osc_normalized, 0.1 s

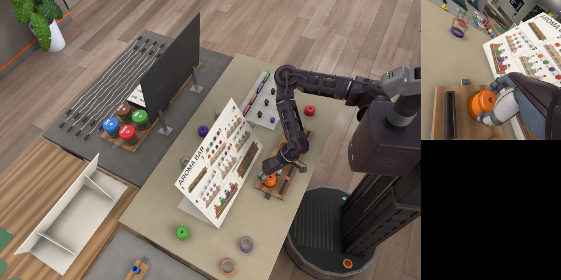R 392 57 46, 1 1 -100, 90 44 2, 43, tips 13 10 105, 20 67 105, 5 66 105, -9 36 47, -19 35 43. Base. Camera 440 635 1201, 16 -53 -83, -98 -18 -8

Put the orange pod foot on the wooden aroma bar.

[0.002, 0.000, -0.011, 0.000, 0.000, 0.000, 0.29, 0.000, 0.000, 0.000, 0.000, 0.000, 0.000, 0.000, 0.000, 0.000, 0.000, 0.000, 0.000, 0.000, 0.000, 0.000, 0.000, 0.000, 0.000]
